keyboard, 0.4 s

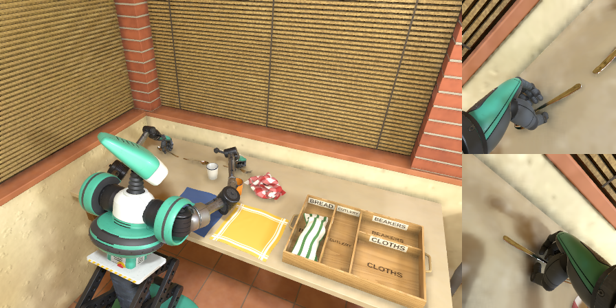R 21 1119 1577, 0 100 1, 44 -1 90, 9, tips 17 30 106, 18 64 107, 6 43 74, -10 40 66, -22 39 60. L -431 1100 1780, 1 100 0, -59 1 -81, 28, tips 16 -26 124, 21 -68 125, 4 -69 125, -13 -69 121, -28 -71 109. Base. Camera 1915, -1 54 84, 100 1 0

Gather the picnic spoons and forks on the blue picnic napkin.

R> r1 x8 thumb 0 5 -1 index 0 -7 -1 L> x13 thumb -1 -6 0 index 0 9 1 middle 0 9 1 ring 0 9 0 little 1 10 0
